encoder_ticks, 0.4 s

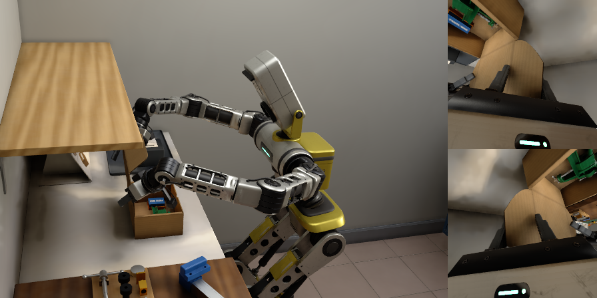R joints 99 32 -82 75 98 -60 -4, 619 -73 966, 47 53 -71, -75 66 0, 52. L joints 108 43 -98 68 123 -59 -31, 626 192 965, 43 -56 -71, 79 62 0, 53. Torso joints 239. Base. Camera 784 1537 1779, -28 -86 -43, -96 28 7
3180,2414,1119,2907,3160,1367,1998,52,3281,2538,934,2825,3442,1372,1696,53,239,0,0,2048

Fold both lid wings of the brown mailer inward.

3220,2424,1065,3013,3026,1381,2272,49,3347,2577,862,2980,3307,1467,1975,49,239,0,0,2048
